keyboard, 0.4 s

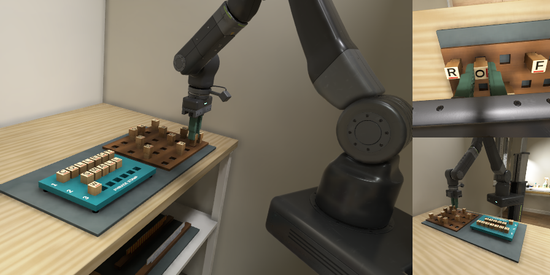R 8 350 979, 0 100 0, -42 0 -91, 19. Base. Camera 403, 5 34 94, 99 -13 0

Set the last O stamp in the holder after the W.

> a8 r49 s17 q4 x19
